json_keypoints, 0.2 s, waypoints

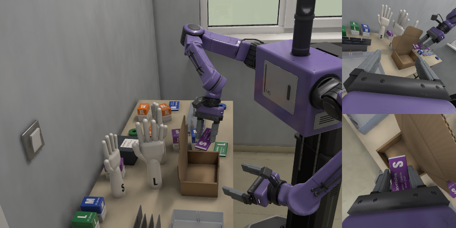R 407 -43 182, 28 22 -94, 61 -79 0, 49. L 440 252 210, 42 -89 -19, -86 -45 23, 94. Base. Camera 875 992 896, -27 -84 -47, -94 34 -6
{"right": {"points": [373.5, -69.0, 294.6, 385.9, -15.8, 182.3, 428.1, -70.1, 182.3]}, "left": {"points": [390.5, 358.6, 232.2, 391.2, 226.1, 222.9, 489.4, 277.5, 196.4]}, "base": [0.0, 0.0, 0.000]}

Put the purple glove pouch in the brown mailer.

{"right": {"points": [395.3, -59.6, 234.4, 412.7, -1.5, 126.0, 454.8, -50.3, 125.7]}, "left": {"points": [390.4, 358.4, 232.2, 391.1, 225.9, 223.0, 489.3, 277.3, 196.5]}, "base": [-0.2, 0.0, 0.000]}
